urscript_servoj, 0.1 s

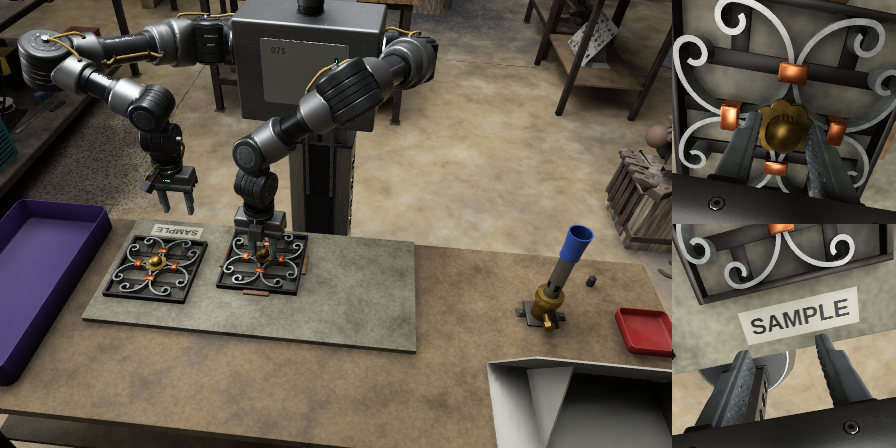R joints 103 43 -115 137 -72 -5 -3, 377 -279 958, 0 0 -100, 6 -100 0, 51. L joints 107 -14 -127 95 -47 13 -162, 447 -43 918, 0 0 -100, 1 100 0, 37. Torso joints 777. Base. Camera 1251 243 1798, -72 -10 -68, -16 99 2
servoj([1.8053, 0.7526, -2.0121, 2.3887, -1.2597, -0.0868, -0.0449]) # right
rq_move(136) # right
servoj([1.8610, -0.2411, -2.2251, 1.6531, -0.8267, 0.2290, -2.8335]) # left
rq_move(169) # left
set_torso([0.777])
set_base([0.000, 0.000, 0.0000])

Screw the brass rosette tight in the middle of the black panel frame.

servoj([1.8641, -0.2373, -2.2150, 1.6590, -0.8359, 0.2289, -2.7973]) # left
set_base([0.000, 0.000, -0.0001])
